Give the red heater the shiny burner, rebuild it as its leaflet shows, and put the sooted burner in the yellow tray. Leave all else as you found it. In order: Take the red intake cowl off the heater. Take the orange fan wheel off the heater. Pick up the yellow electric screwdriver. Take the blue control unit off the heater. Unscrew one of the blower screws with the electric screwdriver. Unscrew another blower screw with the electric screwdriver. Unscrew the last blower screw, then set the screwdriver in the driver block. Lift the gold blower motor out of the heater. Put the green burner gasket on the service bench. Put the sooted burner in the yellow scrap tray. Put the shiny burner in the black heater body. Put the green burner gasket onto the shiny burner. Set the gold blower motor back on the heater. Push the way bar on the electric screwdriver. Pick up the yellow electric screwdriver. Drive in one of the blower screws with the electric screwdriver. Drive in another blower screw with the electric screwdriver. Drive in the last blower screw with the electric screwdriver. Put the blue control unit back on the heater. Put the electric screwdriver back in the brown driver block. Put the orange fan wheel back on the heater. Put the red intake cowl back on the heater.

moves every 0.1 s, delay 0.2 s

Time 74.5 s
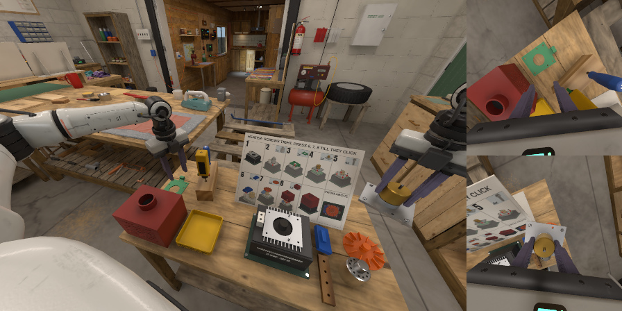C538 R604588315500600500568500427049e604517240 L442610356500600501570499572050e386538306

L532500455498515500500e507495507
L537500460499515499500e515495514
L541500464499515499500
L545499468499515500500
L548499473499516500500
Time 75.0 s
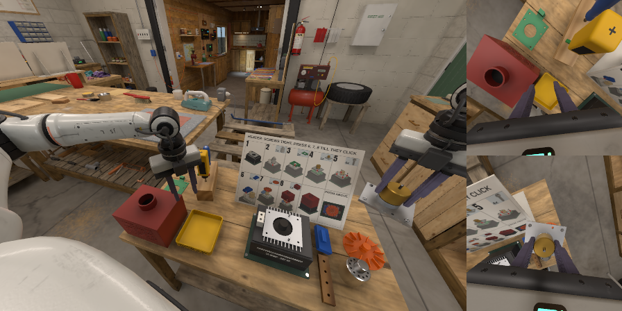C538 R604588315500600500568500427049e604517240 L458609331500600501588500548050e387537307

L550499477499516499500
L551499481499515499500e550492525
L552499484499515499500
L553498487500515500500
L554499489500515499500
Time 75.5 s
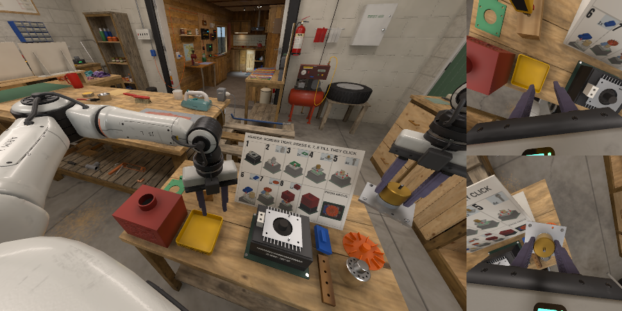C538 R604588315501600500568500427049e604517240 L487609316499600500598500518050e416533324

L554498491500516499500
L554499493500516499500e553498503
L553499495500515499500e551499499
L552499497500514499500e550501495
L544502498500513499500
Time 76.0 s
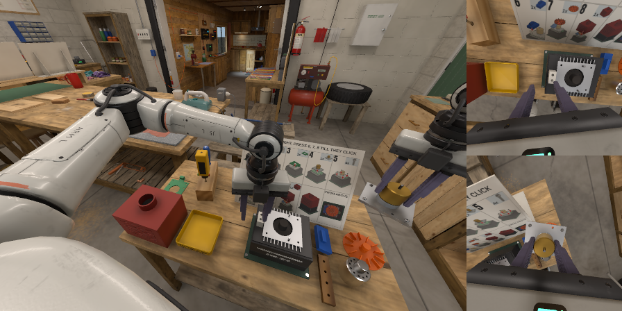C538 R604588315500600500568500427049e604516240 L517608311499600500599501488050e448532327

L530506499500509499500
L516506501501505499500
L505504501
L500501500500501499500
hold
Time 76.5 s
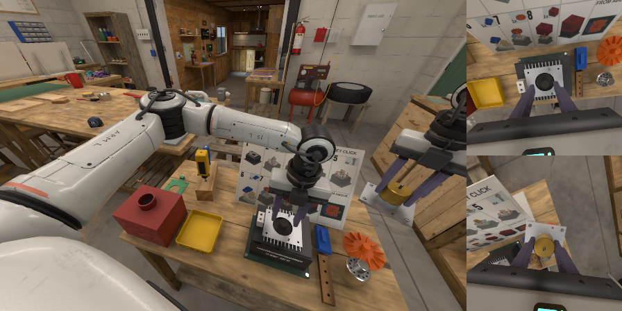C538 R604588315500600500568500427049e604516240 L534610310499600500596501471050e462534325

hold
L500509501
L500518501
L500518500
L500512500
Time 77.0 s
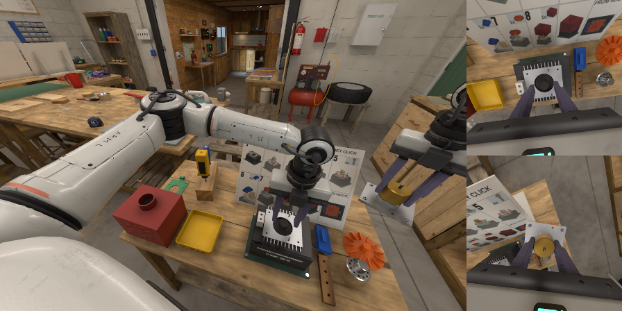C538 R604588315500600500568500427049e604516240 L534612310500600500596500470050e461535325

L500506500
hold
hold
L500499500500500500460
L500499500500500500460
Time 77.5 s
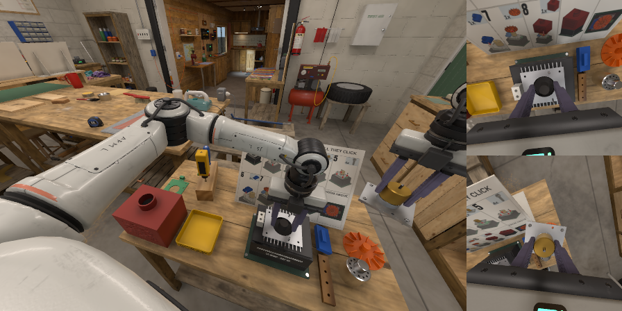C538 R604588315500600500568500427049e604516240 L534617310500600500596500470050e462538325

L500500500500500500460
hold
L499500499500500500460
L499500499500500499473
L500498500
L500487500500500500500
L500473500
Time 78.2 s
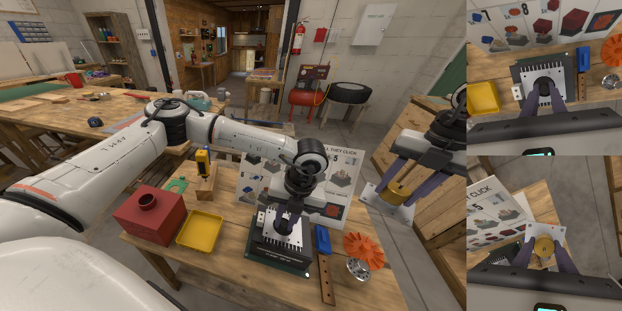C538 R604588315500600500568500427049e604516240 L534617310500600500596500470025e461538325

L500460500
L500452500
L499452500
L497459500
L489470501
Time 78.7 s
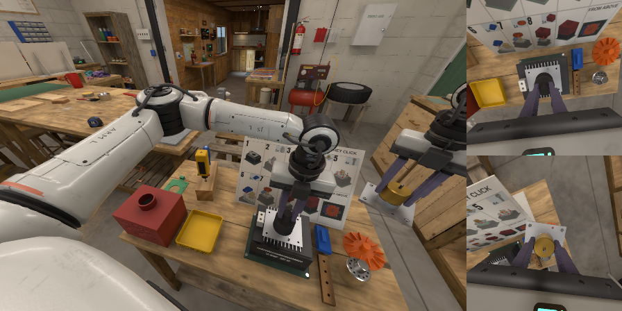C538 R604588315500600500568500427049e604516240 L534599310500600500596500470025e460528324

L480480502
L467492503e469492504
L456500505e458498505
L451508505e454505504
L451513505
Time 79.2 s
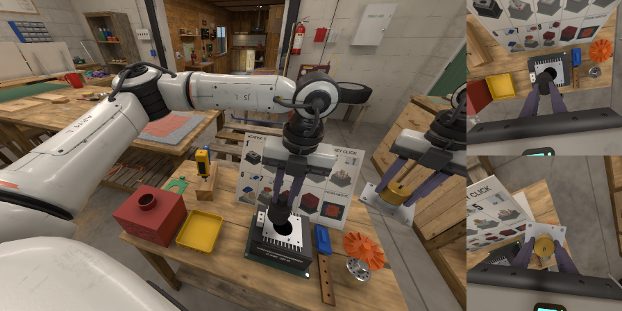C538 R604588315500600500568500427049e604516240 L525587311501600500596500470025e451523325

L451515505
L451516505
L451517504
L452517505
L452519505
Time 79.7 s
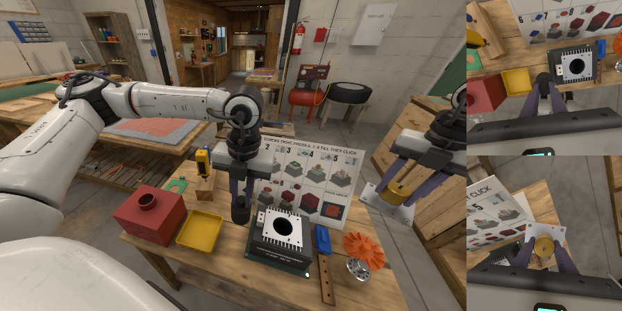C538 R604588315500600500568500427049e604516240 L499594314501600500596499470025e424528325

L454523504
L459527504e462510479
L465530504
L476528502
L488523500
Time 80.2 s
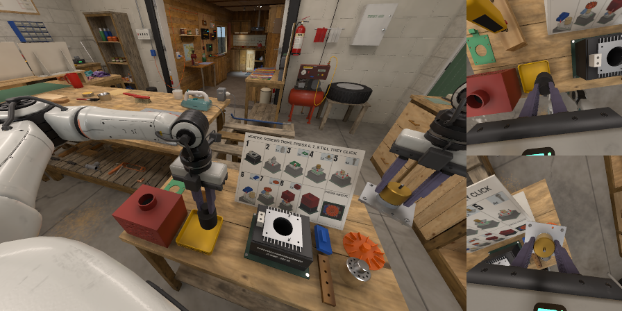C538 R604588315500600500568500427049e604516240 L474607316501600500596499470025e398536315

L496513500
hold
hold
hold
hold
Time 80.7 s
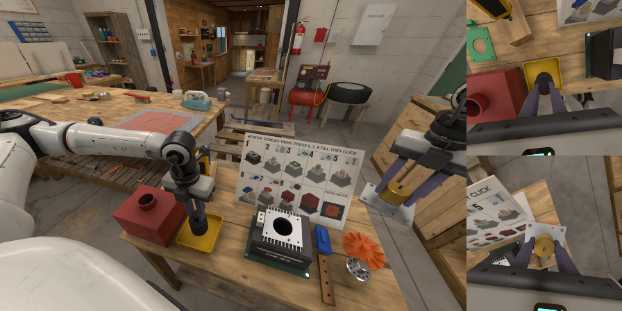C538 R604588315500600500568500427049e604516240 L467617317500600500596500470025e392540311

L500508500
L500516500
L499518500
L499515500
L500511500
L500509499500500500525
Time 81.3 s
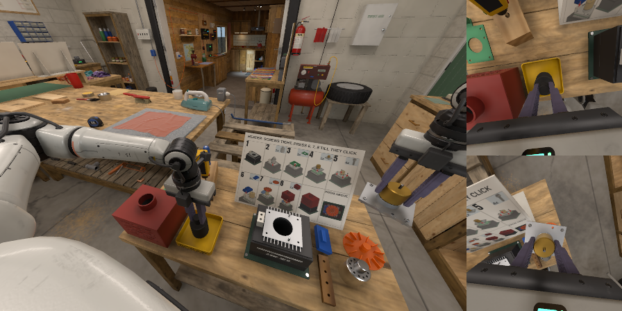C538 R604588315500600500568500427049e604516240 L467623317500600500596500471025e393542312

hold
L500501500
L500500500
hold
hold
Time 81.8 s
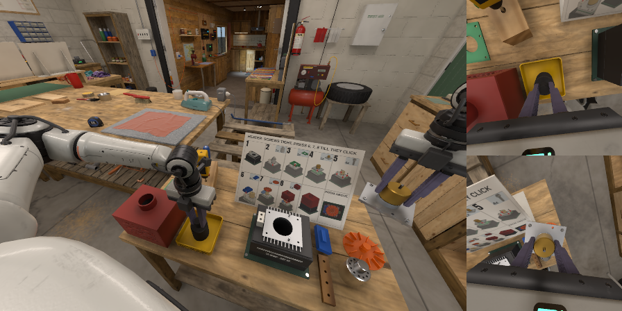C538 R604588315500600500568500427049e604516240 L467626317500600500596500470026e393543312

L500498500
L500487500
L501475499501501500500
L507468498502505499500
L514467496502508498500
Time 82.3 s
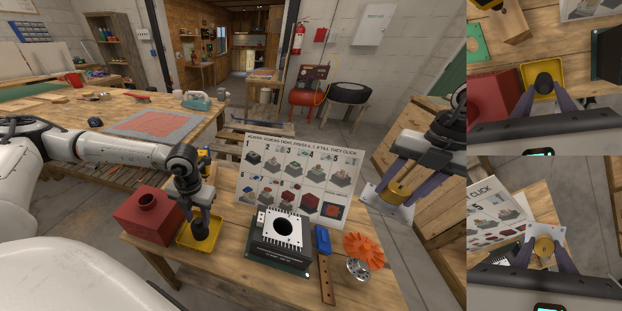C538 R604588315500600500568500427049e604517240 L467624317500600500596500471050e393542312

L526471494502510497500e518488512
L537478491502511497500e530488519
L545486488503511497500e540490523
L549491487503511497500e546492522
L552496487503512496500
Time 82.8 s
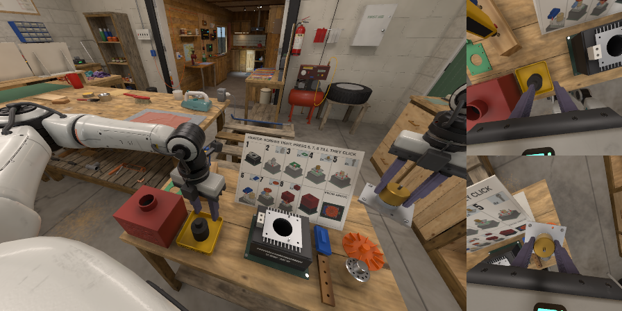C538 R604589315501600500568499427049e604517240 L481608314505600504589498455050e405536319

L552500486503512496500
L551502486503512496500
L551504486503512495500
L552504486503512495500
L552505487503512496500
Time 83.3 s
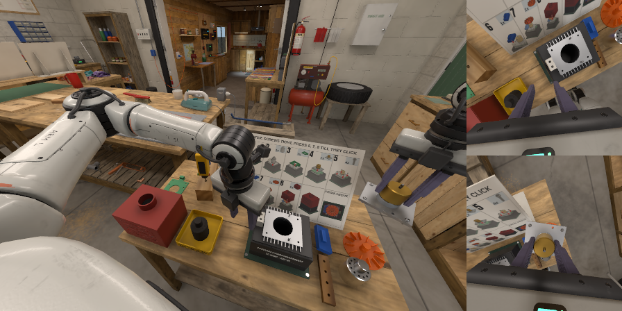C538 R604588315500600500568500427049e604516240 L506606307511599508578496437050e428534327

L552505487503513496500e546501498
L551505486504513495500
L551505486504512495500
L551505487503512496500
L552505487503512496500
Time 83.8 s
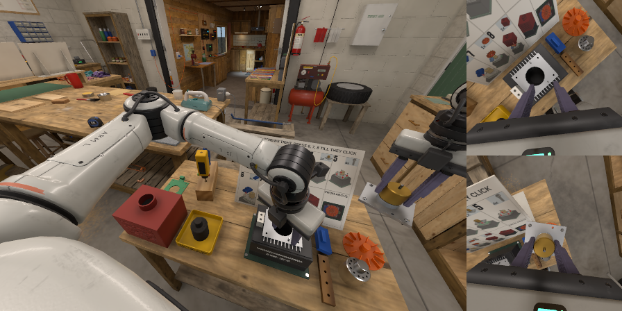C538 R604589315500600500568500427049e604517240 L537610299521597510559496419050e459537326

L552504487504512495500
L551504486503512495500
L551505487503512495500
L550506488504512495500
L547506488504511496500
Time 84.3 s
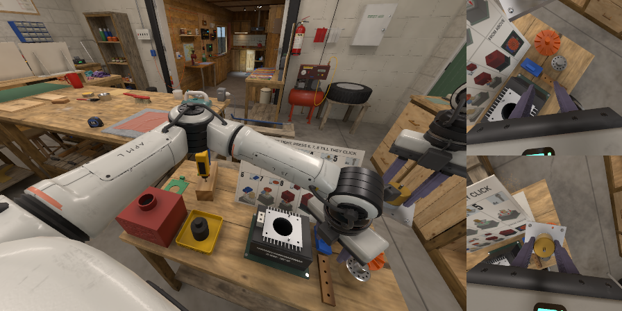C538 R604589315500600500568500427049e604517240 L563612291529595510541497409050e477539319

L534508491502509497500
L521509496502506497500
L509506500501503498500
L502502500
hold
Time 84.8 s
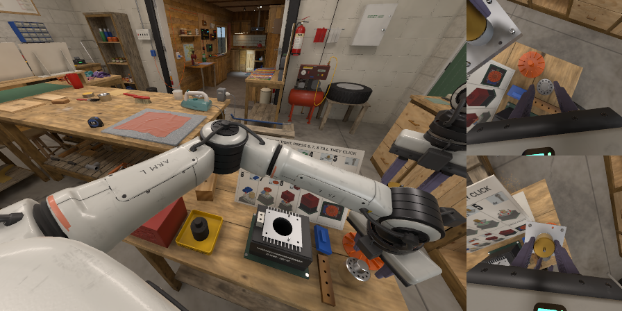C538 R604589315500600500568500427049e604517240 L584616286536593508523500403050e491543309

hold
L500500501
L500501501
L499509500
L499516500
L499517500
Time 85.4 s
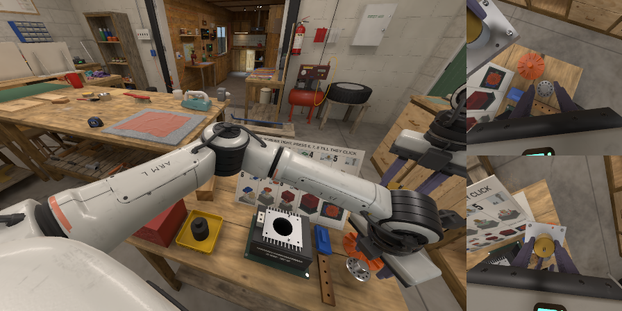C538 R604589315500600500568500427049e604517240 L585617286536593508522500403050e492544309

L498515500
L499512500
L499509500
L500505500
hold
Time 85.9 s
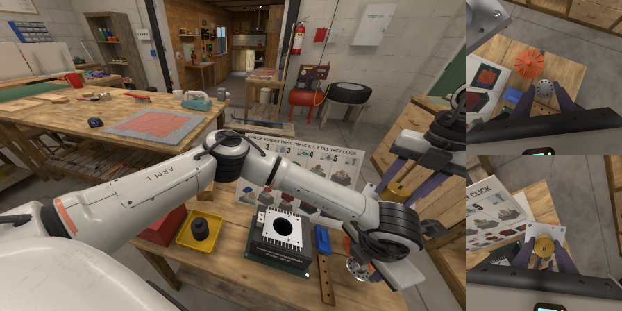C538 R604589315500600500568500427049e604517240 L584626286536593508522500403050e492549308

hold
L500499500500500500460
L500499500500500500460
L500499500500500500460
hold
L499500500500500500471
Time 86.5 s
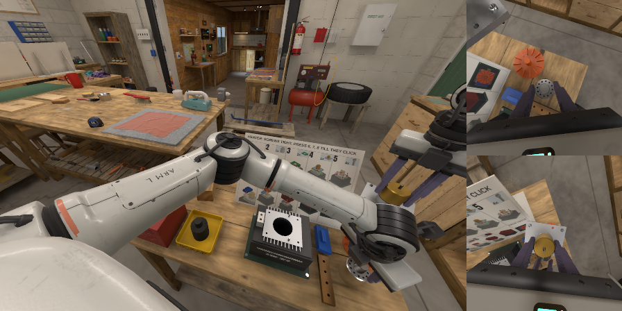C538 R604589315500600500568500427049e604517240 L585626286536593508522500403040e492549308

hold
L499498500
L499488501500497500500
L498475502500495499500
L491465504500492500500
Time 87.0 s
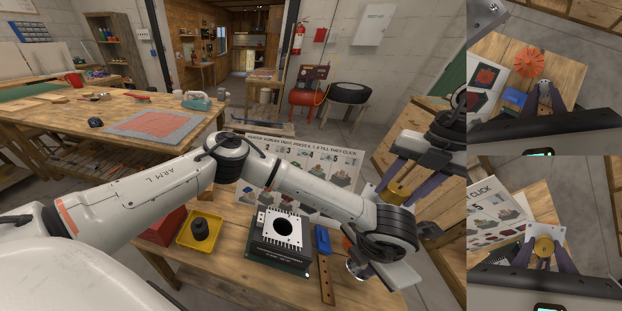C538 R604589315500600500568500427049e604517240 L584626286536593508523500403025e492549308

L484459508500489500500
L476460512500488500500
L468464516500488500500
L463469518500487500500
L460474520500487501500
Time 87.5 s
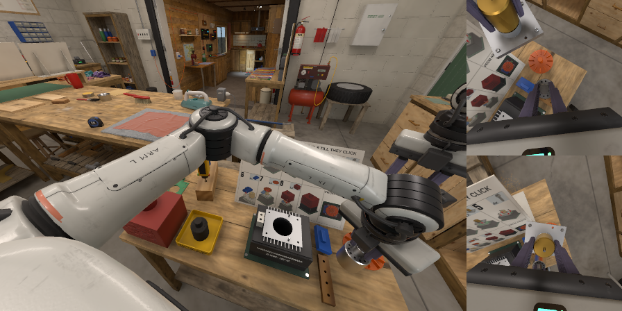C538 R604589315500600500568500427049e604517240 L576606291535593515540500409025e487538313

L458478521500487501500
L457481522500487501500
L456483522500487500500
L456484521500488500500
L460489519500489501500
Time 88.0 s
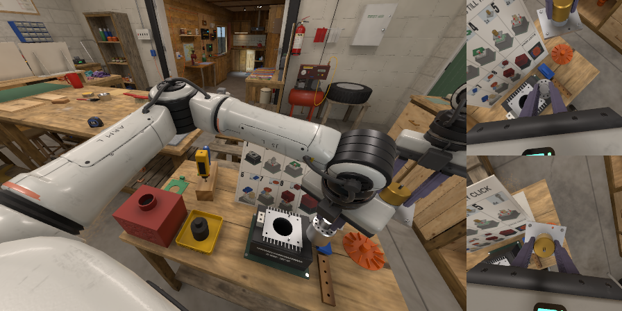C538 R604589315500600500568500427049e604517240 L551593303530592524563500423025e465527323

L465495517500490501500
L476503512500492501500
L486508507500495501500
L494507502
L498502500500499500500
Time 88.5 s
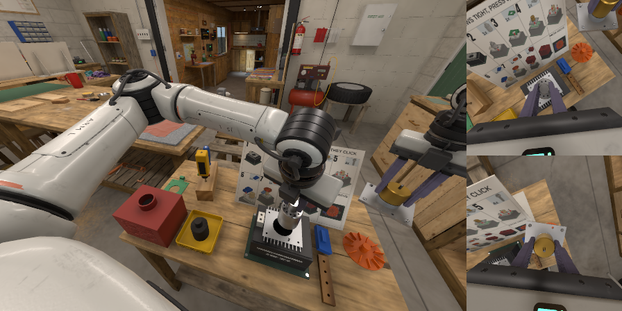C538 R604588315500600500568500427049e604517240 L536591311525593528575500433025e452526326

hold
hold
L501508500
L501516500
L500516500
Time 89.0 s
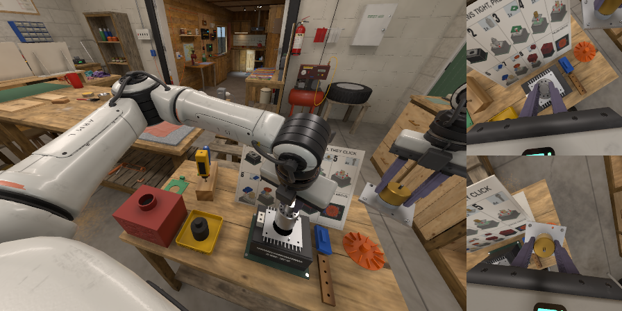C538 R604588315500600500568500427049e604517240 L535594311524593528576500434025e452527326

L500512500
L500511499
L500512500
L499519501
L499524500
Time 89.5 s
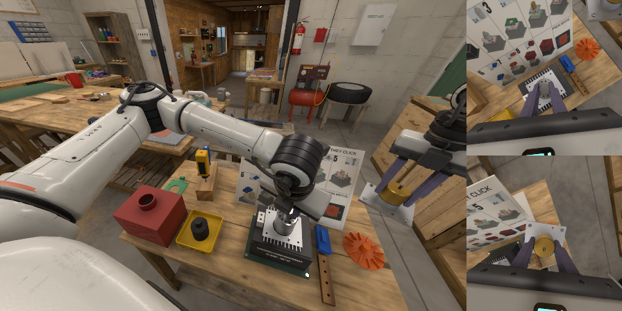C538 R604588315500600500568500427049e604517240 L535601311524593528575500434025e452531327

L500525500
L500525500
L499520500
L500513500
L500507500
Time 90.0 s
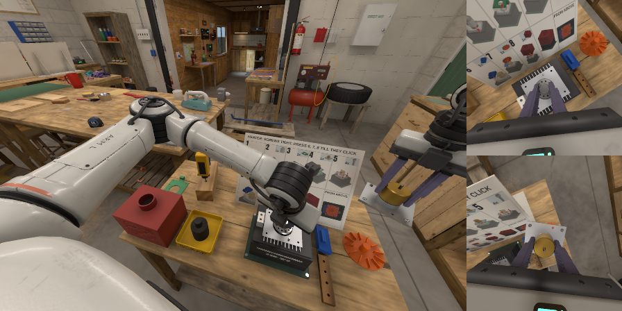C538 R604589315500600500568500427049e604517240 L535615311524593528575500434025e453539327

hold
hold
L500501500500500500525
hold
hold
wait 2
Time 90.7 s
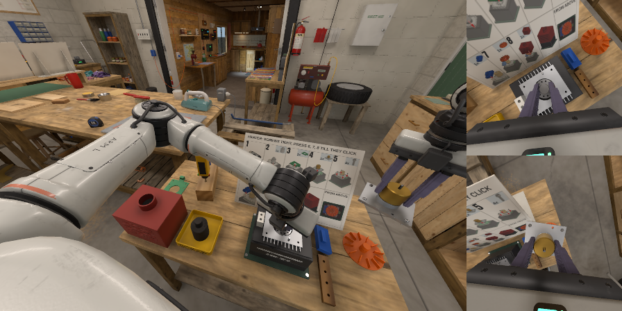C538 R604589315500600500568500427049e604517240 L535616311524593528575500434025e454540327

L500500500
L499497500
L499488500
L498478500500498500486
L491477500499495500500
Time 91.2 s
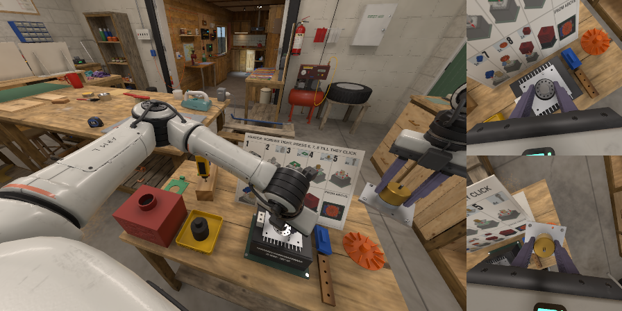C538 R604589315500600500568500427049e604517240 L535616311524593528575500434050e454540327

L481481501498491499500
L466488502497487499500
L453493503496484499500
L447498503496482499500
L446501504496481500500
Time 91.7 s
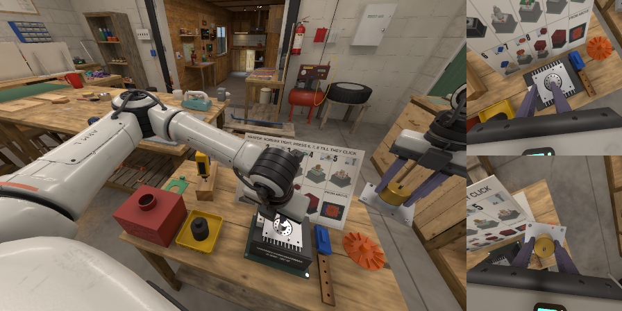C538 R604589315500600500568500427049e604517240 L521606312521594529587496450036e441535328

L447502505496481500500
L447502507496482500500
L447502510495482499500
L447502512495481499500e443501477
L448502514496481500500e448501474
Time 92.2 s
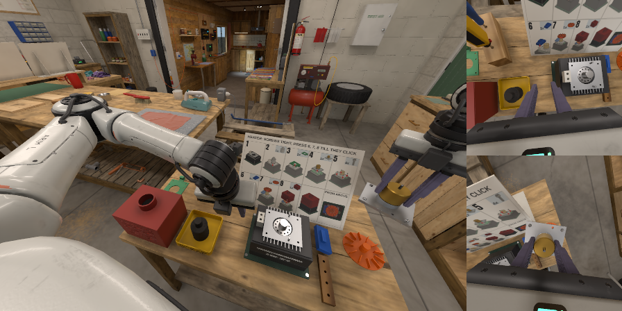C538 R604589315500600500568500427049e604517240 L495606315514595528598492480036e419536325

L450501517496482500500e452505470
L451501521496482500500e456504467
L453503524496482500500
L457502529496482499500
L459501533496482499500
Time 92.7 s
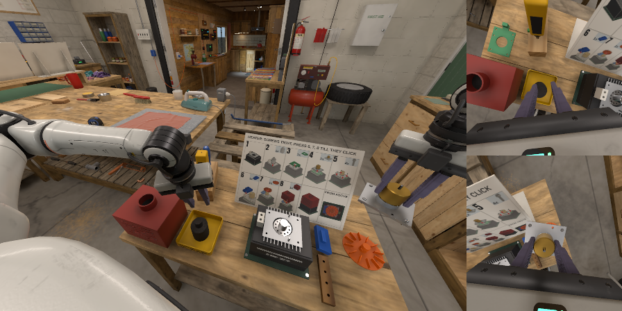C538 R604589315500600500568500427049e604516240 L467607325507597523598489516036e390538309

L463501537496481500500
L469501541496481500500
L474502545497482500500
L478502546497482499500
L481504547497482499500
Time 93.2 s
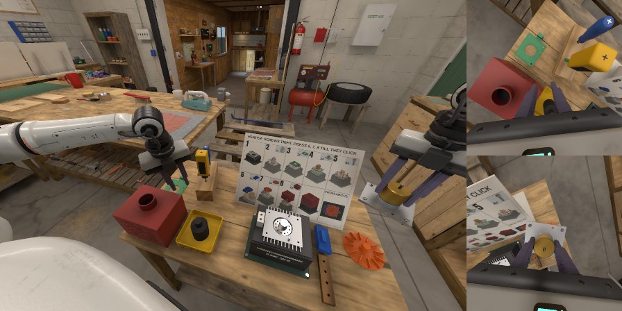C538 R604588315500600500568500427049e604517240 L447608345502599516586490550036e379540298

L483507548497482499500
Re500500500 L484512547497482499500e520497521
L485518544497482500500
L486525540497482500500
L488533534497482499500
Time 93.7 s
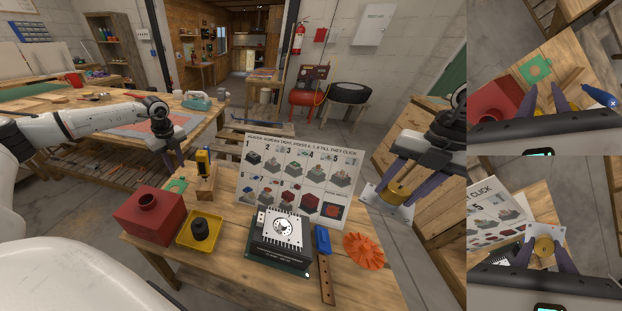C538 R604588315501600500568500427049e604517240 L436613373499600507561495579036e390539309

L491539526498483499500
L495542518498484500500
L498538510498487500500
L500529504499490499500
L500516501500494500500
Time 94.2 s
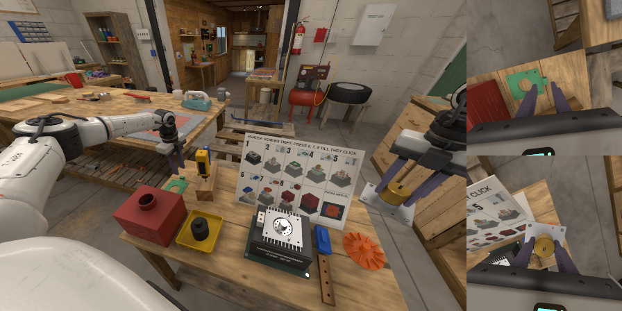C538 R604588315500600500568500427049e604517240 L432632385500600500536500593036e401545317

L501505500
L501501500501500500500
hold
hold
L500507500
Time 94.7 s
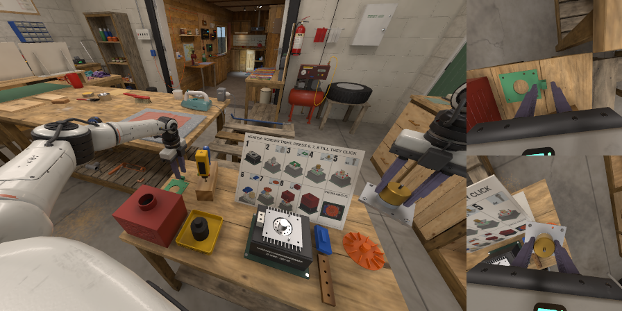C538 R604588315500600500568500427049e604517240 L431638385500600500529500596036e404548319

L501514500
L501514499
L500510499
L499505500
hold
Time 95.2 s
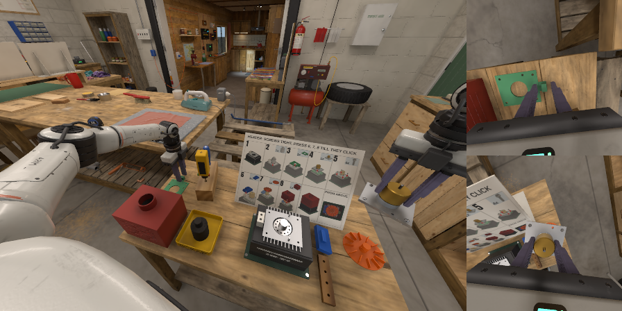C538 R604588315500600500568500427049e604517240 L432643385500600500529500596036e405550319

hold
L500500500500500500464
hold
hold
hold
hold
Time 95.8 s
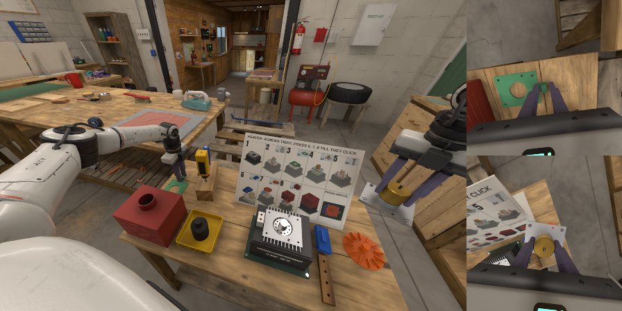C538 R604588315500600500568500427049e604517240 L432644385500600500529500596013e406551319

hold
L500497499500501500500
L500486499500503500500
L500473499500505500500
L502460499500507500500
L504451498499510500500
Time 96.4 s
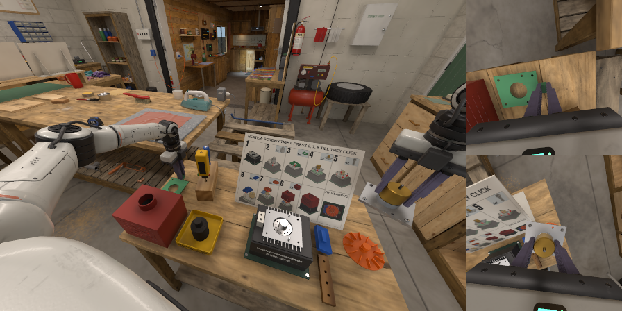C538 R604588315500600500568500427049e604517240 L432638385500600501533499594013e404548318

L506447496499512500500
L508448494499512500500
L510450492500511500500e496481497
L514452490500511500500
L517454488499511500500
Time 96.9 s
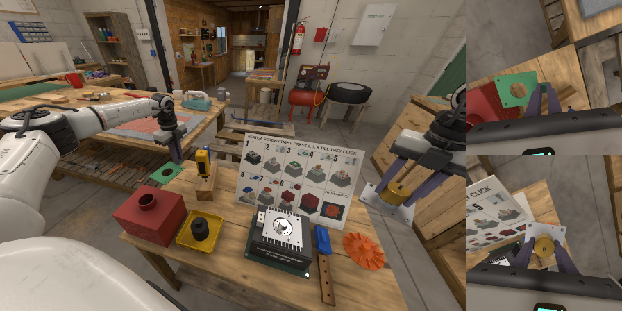C538 R604588315500600500568500427049e604517240 L436610383500600501552499585013e399539316

L520457486499511500500
L524460484499511500500
L528463481499511500500
L531468478499511500500
L534472477500511500500
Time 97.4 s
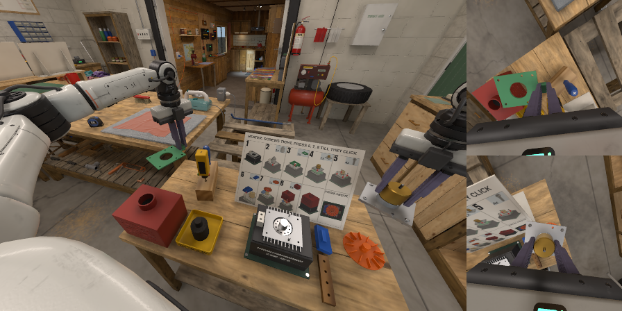C538 R604588315500600500568500427049e604517240 L446588376500600500567500574013e400533316

L537477475500511500500
L539481474499511500500e514488505
L540486473499512500500
L542490471499512500500
L543494470500511500500
